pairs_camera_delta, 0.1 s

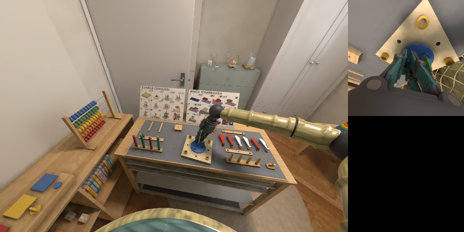R 179 155 805, -31 79 53, 20 60 -77, 9. Base. Camera 703, 0 -79 -61

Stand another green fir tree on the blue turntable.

position x=+0 y=+0 z=+0 grip=+15 | base forward=+0 left=+0 turn_left=+0.0
